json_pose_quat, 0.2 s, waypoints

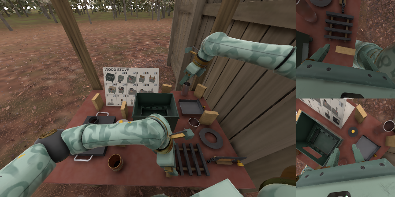R 562 -359 292, 29 18 -94, 49 -87 -1, 40. L 262 -159 161, -17 -39 -91, -92 40 0, 96. Base. Head -17 43. Camera 170 -25 599, 70 -22 -68, -30 -96 0
{"right": {"position": [0.562, -0.359, 0.292], "rotation": [0.050, -0.953, -0.248, -0.165], "gripper": 0.040}, "left": {"position": [0.262, -0.159, 0.161], "rotation": [0.179, 0.535, -0.817, 0.119], "gripper": 0.096}, "base": [0.000, 0.000, 0.000], "head": [-0.300, 0.752]}

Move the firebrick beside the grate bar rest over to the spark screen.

{"left": {"position": [0.260, -0.157, 0.146]}}
